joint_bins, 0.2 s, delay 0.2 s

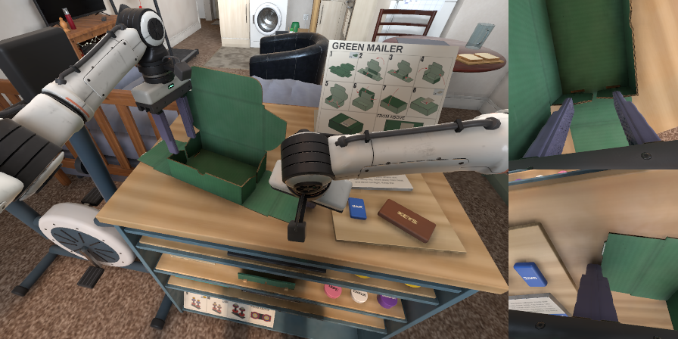R joints 95 20 -104 110 64 -90 114, 488 -95 16, 45 -21 -87, 38 93 -3, 0. L joints 79 21 -49 50 60 -108 89, 618 238 72, 1 -7 -100, -93 36 -3, 61. Torso joints 279. Base. Head 5 44. Camera 149 6 433, 72 6 -69, 9 -100 0

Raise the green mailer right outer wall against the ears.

131 128 132 127 133 125 125 0 128 128 128 128 128 128 128 123 128 128 128 128 128 128
